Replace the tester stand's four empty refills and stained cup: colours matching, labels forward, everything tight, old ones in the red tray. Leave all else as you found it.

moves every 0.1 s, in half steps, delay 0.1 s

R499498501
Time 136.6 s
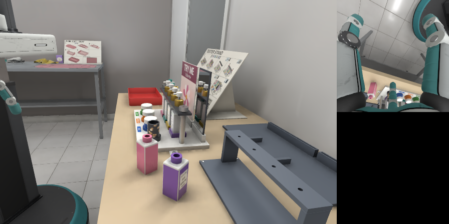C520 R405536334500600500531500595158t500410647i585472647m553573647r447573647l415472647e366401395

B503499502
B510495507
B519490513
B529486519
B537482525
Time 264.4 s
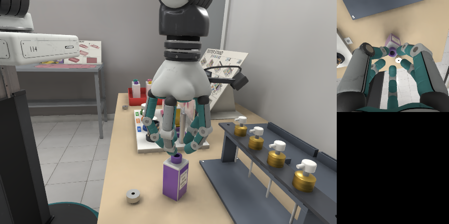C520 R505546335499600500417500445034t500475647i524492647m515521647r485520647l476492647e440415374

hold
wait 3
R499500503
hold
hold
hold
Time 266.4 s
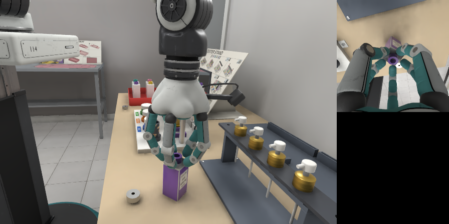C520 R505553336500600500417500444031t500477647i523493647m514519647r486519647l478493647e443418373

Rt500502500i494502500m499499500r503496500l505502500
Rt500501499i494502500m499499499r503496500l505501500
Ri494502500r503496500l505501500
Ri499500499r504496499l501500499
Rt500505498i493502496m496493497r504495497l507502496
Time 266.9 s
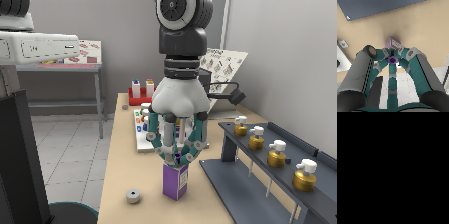C520 R505553336500600500417500444024t500480647i517495648m513518648r489514647l483495647e443418373

Rt500509496i488504492m492489494r507491493l512504493
Rt500512494i483506490m490486491r509488490l517505490
Rt500509495m492489493r509488491
R498496501i484505491
R497476502500494500500t500508496m493490494
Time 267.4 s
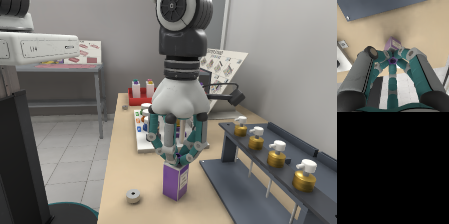C520 R505553336500600500417500444016t500484645i516495647m510513645r490512646l485496646e443418373

R497456506500486500500
R495452512500472500500
R492458518500458500500
R491458525500444500500
R490454531500432500500
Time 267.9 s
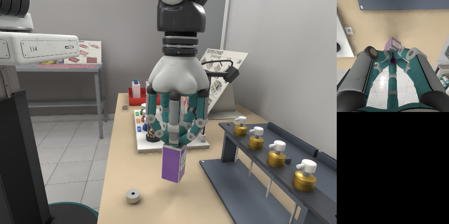C520 R504543339500600500434500424016t500484645i516495647m510513645r490512646l485496646e439412376

R490456535500424500500
R489458538500422500500
R487462539501420502500
R488462541501420502500
R488464543500422500500
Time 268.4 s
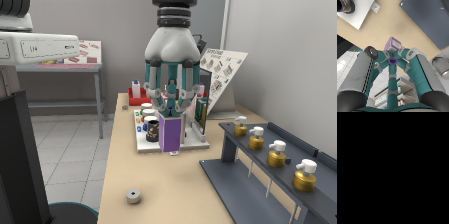C520 R501532349500600500502500400016t500484645i516495647m510513645r490512646l485496646e433404383

R487464546500422500500m492491494l516503491
R488466552501422502500
R488466557501424502500
R488468566500424500500
R490472572502426499500i483504491r509490493
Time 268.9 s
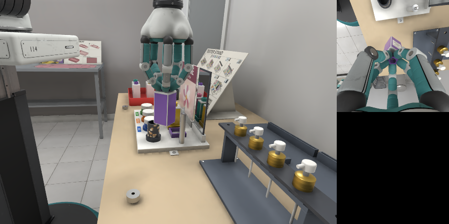C520 R499523363500600499568499427016t500484645i516495647m509513645r490512646l485495646e425397391

R494480572501430502500
R498488567501432502500
R503496560500436500500
R508502551502436499500
R511508544503434501500
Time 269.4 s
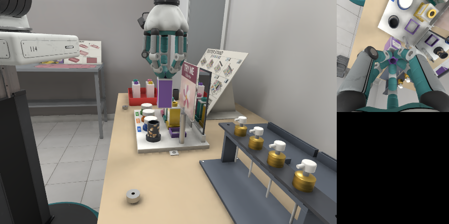C520 R498520381500600499599499484016t500484645i515495647m509513645r490512646l485495646e421393399

R512514539500430500500
R515516535500424500500
R516518532500422500500
R518522529502422499500
R518524524502422499500
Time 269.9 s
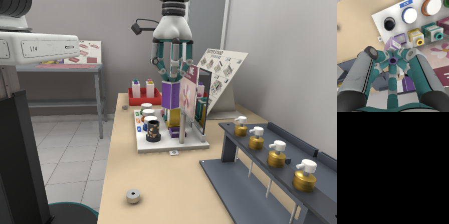C520 R503525392500600500586500551016t500484645i515495647m509513645r490512646l485495646e425395402

R517526523500424500500
R518528520500426500500
R517530518500432500500
R514530513501442497500
R508534510501460497500
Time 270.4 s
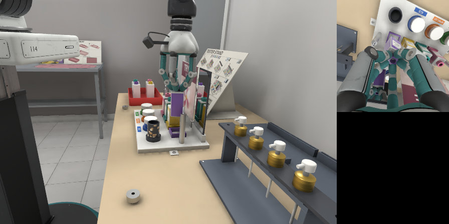C520 R508533398500600500534500594016t500484645i515495647m509513645r490512646l485495646e433400404

R503538505500476500500
R501540502500488500500
R499536498
R499520498
hold
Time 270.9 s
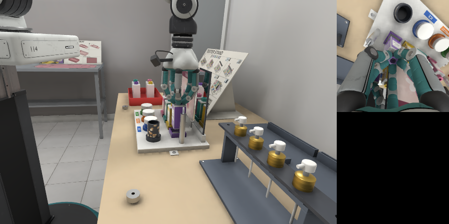C520 R509544399500600500518500598016t500484645i515495647m509513645r490512646l485495646e440405404

hold
hold
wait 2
R498498497
hold
hold
